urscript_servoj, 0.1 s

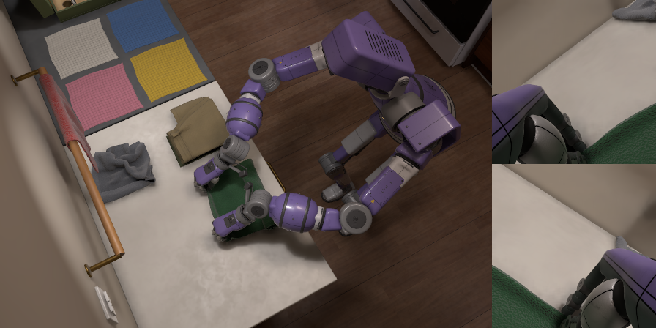R joints 97 25 -76 75 32 -63 64, 685 -90 821, 11 3 -99, 99 -10 10, 0, tips 15 37 125, 22 54 127, 1 52 126, -13 47 122. L joints 95 22 -71 68 37 -56 47, 702 74 821, 10 -4 -99, -99 10 -10, 1, tips 15 -37 125, 21 -53 126, 9 -53 126, -13 -48 122. Torso joints 375. Base. Camera 865 578 2415, -20 -39 -90, -89 46 0
servoj([1.6866, 0.4312, -1.3252, 1.3164, 0.5543, -1.1035, 1.1203]) # right
rq_move(254) # right
set_thumb([0.015, 0.037, 0.125]) # right
set_index([0.022, 0.054, 0.127]) # right
set_middle([0.001, 0.052, 0.126]) # right
set_ring([-0.013, 0.047, 0.122]) # right
servoj([1.6619, 0.3808, -1.2371, 1.1920, 0.6437, -0.9716, 0.8145]) # left
rq_move(253) # left
set_thumb([0.015, -0.037, 0.125]) # left
set_index([0.021, -0.053, 0.126]) # left
set_middle([0.009, -0.053, 0.126]) # left
set_ring([-0.013, -0.048, 0.122]) # left
set_torso([0.375])
set_base([0.000, 0.000, 0.0000])

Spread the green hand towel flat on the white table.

servoj([1.6914, 0.4057, -1.3234, 1.2450, 0.5622, -1.0313, 1.0642]) # right
rq_move(255) # right
set_thumb([0.021, 0.080, 0.101]) # right
set_index([0.018, 0.027, 0.113]) # right
set_middle([0.005, 0.038, 0.119]) # right
set_ring([-0.013, 0.046, 0.122]) # right
servoj([1.6612, 0.3629, -1.2328, 1.1610, 0.6000, -0.9659, 0.8532]) # left
rq_move(255) # left
set_thumb([0.021, -0.079, 0.101]) # left
set_index([0.019, -0.028, 0.113]) # left
set_middle([0.005, -0.039, 0.118]) # left
set_ring([-0.012, -0.048, 0.121]) # left
